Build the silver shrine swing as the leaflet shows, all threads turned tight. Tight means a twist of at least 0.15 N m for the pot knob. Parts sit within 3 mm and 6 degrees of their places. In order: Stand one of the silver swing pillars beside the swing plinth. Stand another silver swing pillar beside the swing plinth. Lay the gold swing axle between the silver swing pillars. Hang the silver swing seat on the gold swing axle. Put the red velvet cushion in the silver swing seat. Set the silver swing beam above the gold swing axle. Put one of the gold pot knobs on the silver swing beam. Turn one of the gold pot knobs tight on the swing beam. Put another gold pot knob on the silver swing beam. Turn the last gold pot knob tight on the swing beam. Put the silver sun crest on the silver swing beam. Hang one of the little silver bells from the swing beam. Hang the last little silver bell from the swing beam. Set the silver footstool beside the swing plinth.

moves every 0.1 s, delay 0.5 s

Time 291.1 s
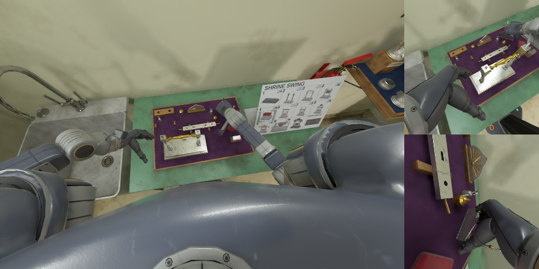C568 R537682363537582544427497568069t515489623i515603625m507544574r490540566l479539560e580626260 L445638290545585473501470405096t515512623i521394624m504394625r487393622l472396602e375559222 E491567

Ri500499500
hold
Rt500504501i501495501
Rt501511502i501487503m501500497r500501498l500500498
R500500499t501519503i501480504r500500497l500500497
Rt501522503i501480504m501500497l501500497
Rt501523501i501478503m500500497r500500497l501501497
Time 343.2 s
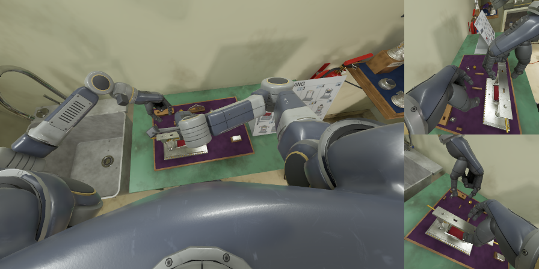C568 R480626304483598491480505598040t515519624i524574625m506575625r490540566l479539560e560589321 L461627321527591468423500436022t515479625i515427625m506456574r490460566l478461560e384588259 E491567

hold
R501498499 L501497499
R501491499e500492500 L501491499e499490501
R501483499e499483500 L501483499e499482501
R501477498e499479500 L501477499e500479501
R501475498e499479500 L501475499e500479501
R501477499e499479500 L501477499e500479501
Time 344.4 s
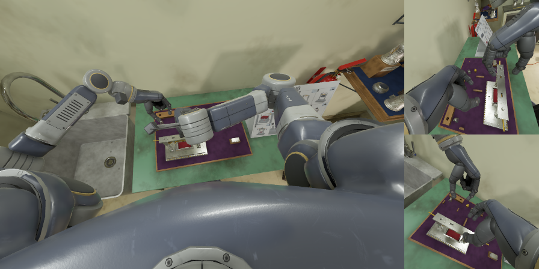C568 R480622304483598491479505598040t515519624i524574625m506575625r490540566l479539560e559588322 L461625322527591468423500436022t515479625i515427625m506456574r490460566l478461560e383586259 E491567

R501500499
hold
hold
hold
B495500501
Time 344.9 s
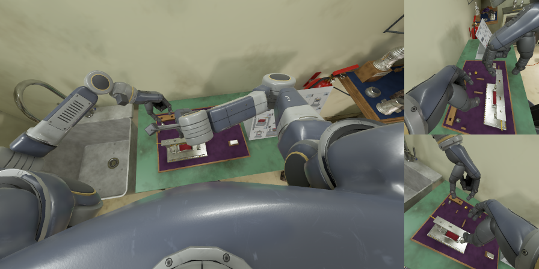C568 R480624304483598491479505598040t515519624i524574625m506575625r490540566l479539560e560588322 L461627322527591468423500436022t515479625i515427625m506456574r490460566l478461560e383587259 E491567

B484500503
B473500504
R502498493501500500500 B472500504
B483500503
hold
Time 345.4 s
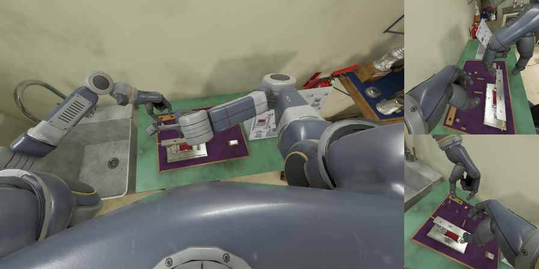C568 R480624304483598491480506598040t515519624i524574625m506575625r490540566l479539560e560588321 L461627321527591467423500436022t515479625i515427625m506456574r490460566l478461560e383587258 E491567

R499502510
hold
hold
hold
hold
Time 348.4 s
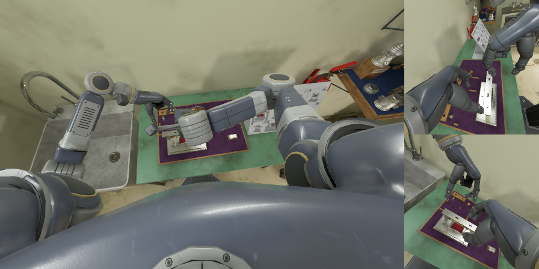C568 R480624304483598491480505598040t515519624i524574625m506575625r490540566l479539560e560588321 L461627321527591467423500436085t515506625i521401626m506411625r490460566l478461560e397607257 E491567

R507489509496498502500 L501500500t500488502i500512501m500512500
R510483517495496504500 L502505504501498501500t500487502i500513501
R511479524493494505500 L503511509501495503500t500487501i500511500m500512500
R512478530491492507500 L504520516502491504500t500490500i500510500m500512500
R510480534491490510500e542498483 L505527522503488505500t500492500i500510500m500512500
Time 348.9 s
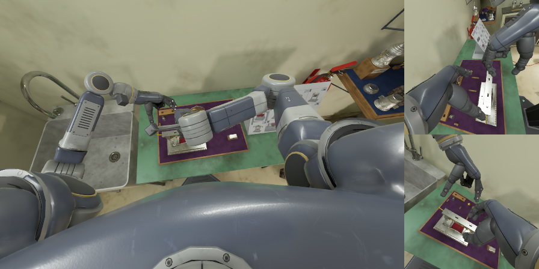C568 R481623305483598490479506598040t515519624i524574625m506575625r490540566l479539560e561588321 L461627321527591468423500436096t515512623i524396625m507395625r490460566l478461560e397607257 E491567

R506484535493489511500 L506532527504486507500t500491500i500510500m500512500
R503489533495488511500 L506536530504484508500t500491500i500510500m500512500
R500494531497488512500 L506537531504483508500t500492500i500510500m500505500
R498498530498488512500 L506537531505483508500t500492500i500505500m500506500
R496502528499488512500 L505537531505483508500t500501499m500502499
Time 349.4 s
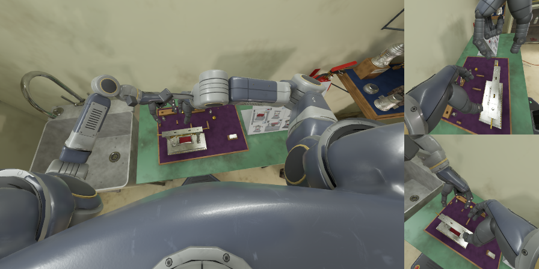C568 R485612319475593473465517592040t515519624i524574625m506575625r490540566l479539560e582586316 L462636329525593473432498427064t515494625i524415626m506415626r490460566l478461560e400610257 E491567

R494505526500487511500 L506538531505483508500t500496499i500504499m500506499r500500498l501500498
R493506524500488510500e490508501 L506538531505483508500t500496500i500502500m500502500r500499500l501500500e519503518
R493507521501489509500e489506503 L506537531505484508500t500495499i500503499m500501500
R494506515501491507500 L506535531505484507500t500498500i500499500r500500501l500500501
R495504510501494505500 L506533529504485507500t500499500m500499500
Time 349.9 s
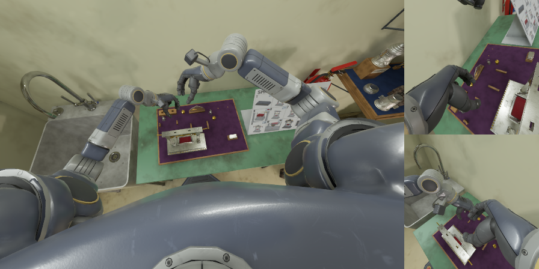C568 R484609336463584460442513580040t515519624i524574625m506575625r490540566l479539560e588592309 L465657347517598486458495409042t515483625i524426626m506426625r490460566l478461560e408614262 E491567

R496503506501496504500 L504527523504487506500
R498502503501497503500 L503520517504490504500t500499500
R499501501 L502513511503493503500
R499500500500499500500 L502508507502496502500
L501505504501498501500
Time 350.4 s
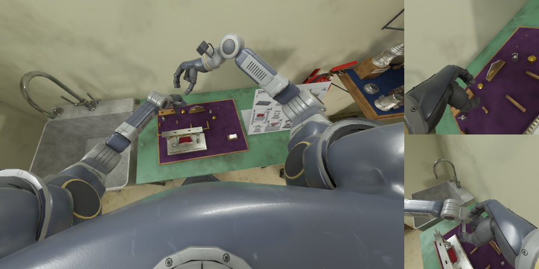C568 R480612347459578452426502568040t515519624i524574625m506575625r490540566l479539560e582595310 L467677364505600496487497401036t515480624i524428625m506428625r490460566l479461560e420615273 E491567

L500502502500498501500
hold
R500500499
L500499499501500500500
hold
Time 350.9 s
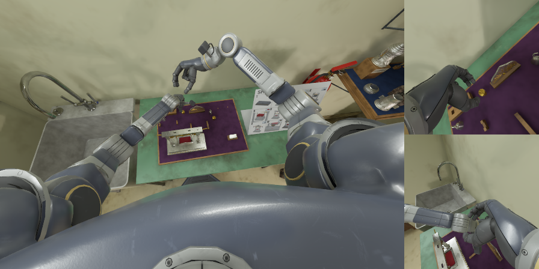C568 R479613348458577451424500565040t515519624i524574625m506575625r490540566l479539560e580596311 L468685371500600500498500400036t515479624i524428625m506428625r490460566l479461560e427615279 E491567

hold
hold
hold
L499500498
hold
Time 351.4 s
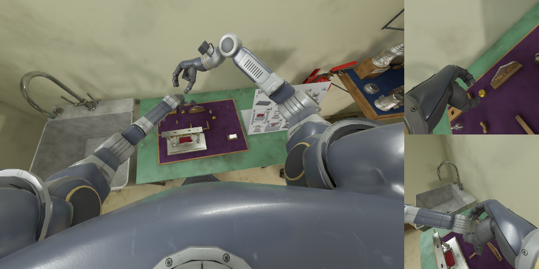C568 R479613348458577451424500565040t515519624i524574625m506575625r490540566l479539560e580596311 L468685372500600501500501400036t515479624i524428625m506428625r490460566l479461560e428614279 E491567

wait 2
L500505499
L500511499
L500514499
L500516499
L500516499
L500514498
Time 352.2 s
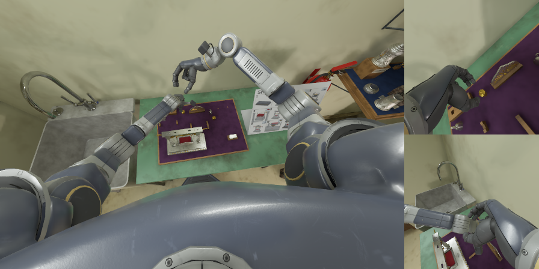C568 R479613348458577451424500565040t515519624i524574625m506575625r490540566l479539560e580596311 L468686372500600501500501400036t515479624i524428625m506428625r490460566l479461560e428615279 E491567

L500510499
L500507499
L499504499
L500503499
hold
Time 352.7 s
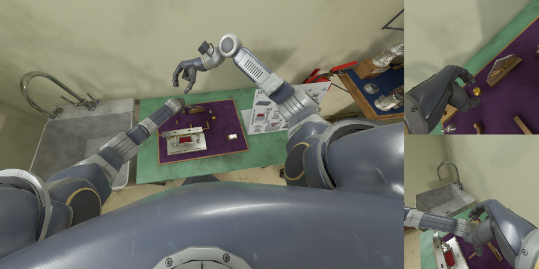C568 R479613348458577451424500565040t515519624i524574625m506575625r490540566l479539560e580596310 L468695372500600501500501400036t515479624i524428625m506428625r490460566l479461560e432615281 E491567

hold
hold
L499499498t500495500i500505500m500505500
hold
hold
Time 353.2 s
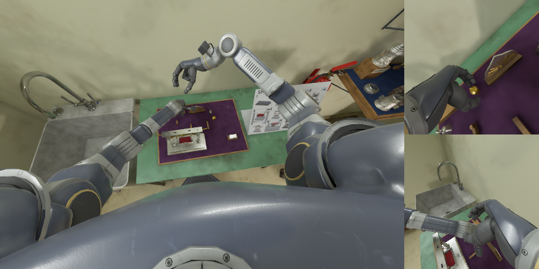C568 R479613348458577451424500565040t515519624i524574625m506575625r490540566l479539560e580596310 L468698372500600501500501400036t515479624i524428625m506428625r490460566l479461560e433615281 E491567

Lt500496500i500505500m500505500
Lt500497500i500505500m500505500
Lt500496500
Lt500496500i500505500m500505500
Lt500499500i500501500m500505500
Lt500501500m500502500
Lt500492498i499504499m500502499r500500499l500500499
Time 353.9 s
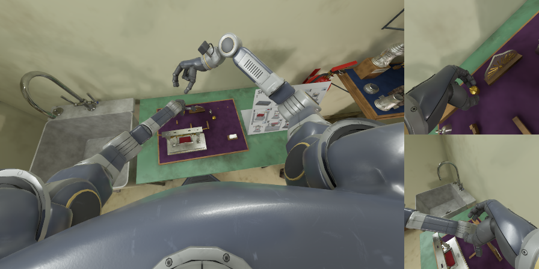C568 R479613348458577451424500565040t515519624i524574625m506575625r490540566l479539560e580596310 L468698372500600501500501400024t515473624i524434625m506434625r490460566l479461560e433615281 E491567

Lt501483495i499508498m499505497r500500497l500500497
L500499499l501500497
Li499508497m500507497r500500497
Lt501485496r500500497l501499497
L499495498i498509497
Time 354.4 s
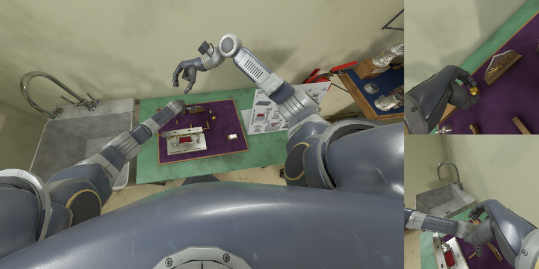C568 R479613348458577451424500565040t515519624i524574625m506575625r490540566l479539560e580596311 L468698372500600501500501400020t515473625i524437626m507439626r490460566l479461560e433615281 E491567

L498487496t502484495r500500497e491498499
L495481489500499500500m499507497r500499497l500500498
L488477479500498500500t502483495l500500498
L483473470499497500500t502482495i499510497m499508497r500499497l500500498
L481467465500496501500t502480493i499511496m500509496l500499498
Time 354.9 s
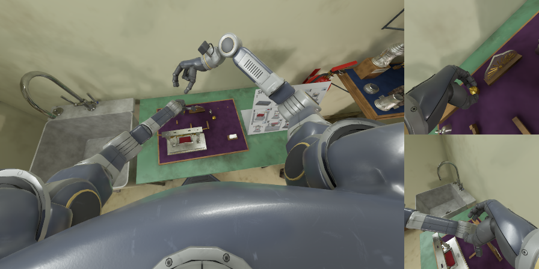C568 R479613348458577451424500565040t515519624i524574625m506575625r490540566l479539560e580596310 L468698372500600501500501400016t515470624i524438625m507439625r490460562l479460556e433615281 E491567

L482464463500496501500t502479493i498512496r500499498
L485462463500496501500e495513460
L488461464500497502500r500499499l500499499e501511463
L491460464500497502500e507510466
L494460464e512508469
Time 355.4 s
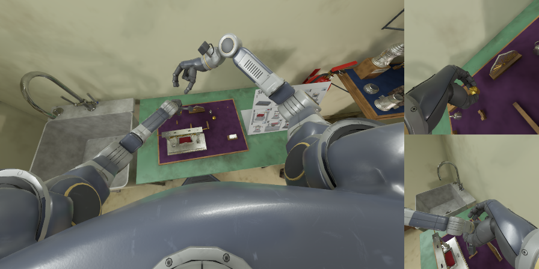C568 R479613348458577451424500565040t515519624i524574625m506575625r490540566l479539560e580596310 L463685362499600501503501400016t515469624i524438625m506439625r490459558l479460553e423621265 E491567

L497459464500498502500r499499499e516507472
L499460462e519506475
L502461461499499501500e516505479
L504464461499498500500e500500486
L505469459499498499500e481495491
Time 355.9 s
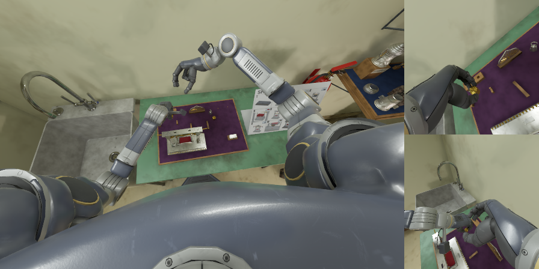C568 R479613349458577451424500565040t515519624i524574625m506575625r490540566l479539560e580596311 L456664343497600503510503401016t515469624i524438625m507439625r490458556l478458551e426628243 E491567

L504479461498499498500e474493493
L504489466498499497500
L503498476498499498500
L502506488
L501509495
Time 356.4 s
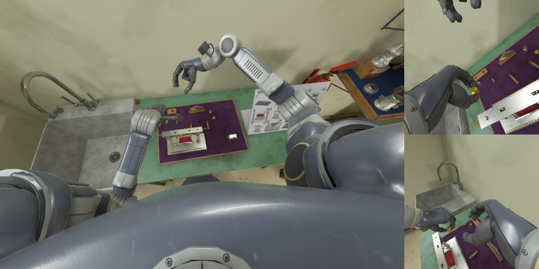C568 R479613349458577451424500565040t515519624i524574625m506575625r490540566l479539560e580596311 L456642323497600503514504401016t515469624i524438625m507439625r490457555l478458551e427628233 E491567

L501507498499500499500
L500504499
hold
hold
hold
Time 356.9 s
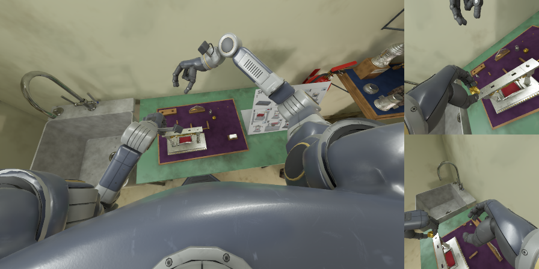C568 R479613349458577451424500565040t515519624i524574625m506575625r490540566l479539560e580596311 L458639311500600501516501401016t515469624i524438625m507439625r490457555l478458551e417624230 E491567

L501502499500500501500
L502505500
L502506500
L501505500
L500503499
L499504498
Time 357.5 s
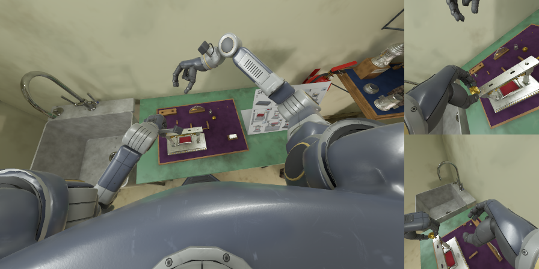C568 R479613349458577451424500565040t515519624i524574625m506575625r490540566l479539560e580596311 L458641310500600501516501401016t515469624i524438625m507439625r490457555l478458551e416624230 E491567

hold
hold
hold
L500501499
L500498499
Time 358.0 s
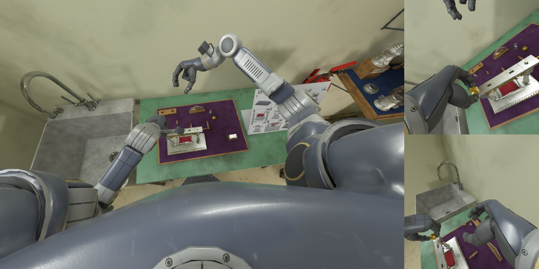C568 R479613349458577451424500565040t515519624i524574625m506575625r490540566l479539560e580596311 L459643311500600501516501401016t515469624i523438625m507439625r490457555l478458551e415623230 E491567

L499497499
L500496499
hold
hold
L500499498
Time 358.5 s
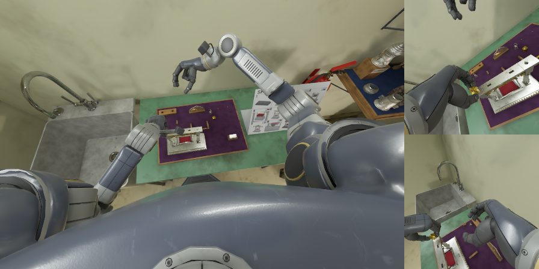C568 R479613349458577451424500565040t515519624i524574625m506575625r490540566l479539560e580596311 L459643311500600501516501401016t515469624i523438625m507439625r490457555l478458551e415624230 E491567

hold
hold
hold
L500502499
L499505499
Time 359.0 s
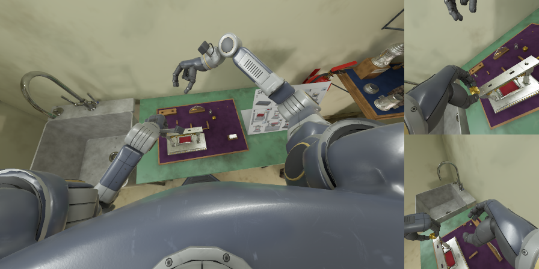C568 R479613349458577451424500565040t515519624i524574625m506575625r490540566l479539560e580596311 L459642311500600500516501401016t515469624i524438625m507439625r490457555l478458551e416624230 E491567

L499505499
L499503499
hold
hold
hold
L500500499500509500500
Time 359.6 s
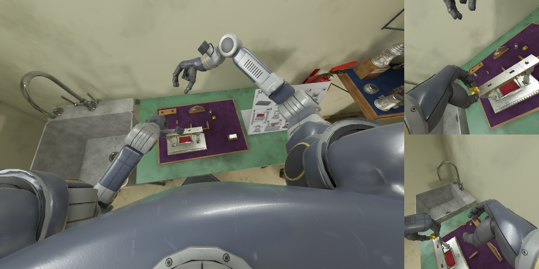C568 R479613349458577451424500565040t515519624i524574625m506575625r490540566l479539560e580596311 L458643311500600501516501401016t515469624i524438625m507439625r490457555l478458551e415623230 E491567

L500500499500520500500e480488495
L500500499500531500500
L500501498500539500500
L500502498500542500500
L500502499500543500500e459462518
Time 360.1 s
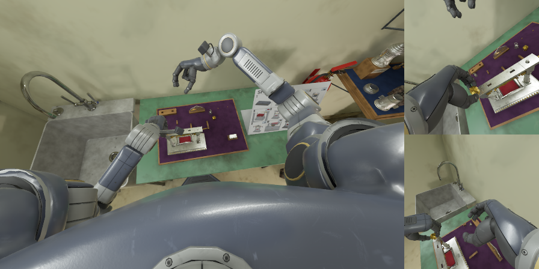C568 R479613349458577451424500565040t515519624i524574625m506575625r490540566l479539560e580596311 L458644311500600500510500401016t515469624i524438625m507439625r490457555l478458551e412622230 E491567

L500502499500543500500
L500502499500543500500e472463530
L500502500499543500500
L500502500500543500500
L501502499500544500500
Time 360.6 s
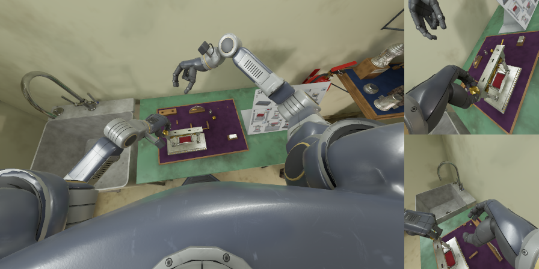C568 R479613349458577451424500565040t515519624i524574625m506575625r490540566l479539560e580596311 L459644311499600501443500418016t516469624i523438625m507439625r490457555l478458551e392606233 E491567

L501502498500544501500
L501502498500544501500
L501501498499544501500
L501501498499544501500
L500502498499543501500e519488544
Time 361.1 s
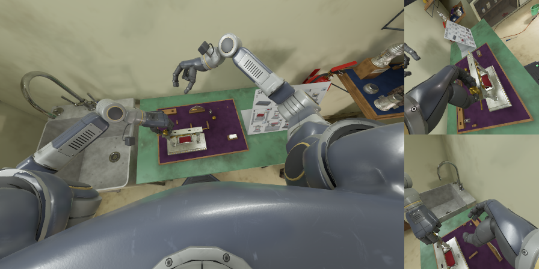C568 R479613349458577451424500565040t515519624i524574625m506575625r490540566l479539560e580596311 L459644311500600501401500486016t516469624i523438625m507439625r490457555l478458551e383591251 E491567

L500501498500543501500
L500501497500544501500e524488539
L501501497499544501500
L500501498500542501500e525488532
L500501498500534501500
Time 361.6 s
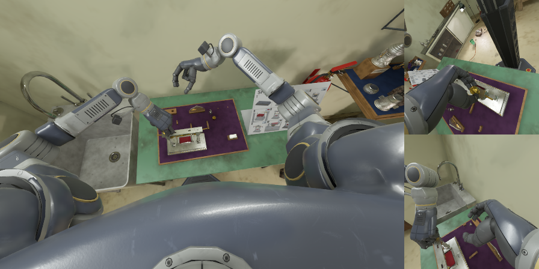C568 R479613349458577451424500565040t515519624i524574625m506575625r490540566l479539560e580596311 L459644311500600501422499563016t516469624i523438625m507439625r490457555l478458551e390586274 E491567

L500501498500524501500
L499501498500513501500
hold
hold
L499501499500501500500t500484495i499509497m499506498
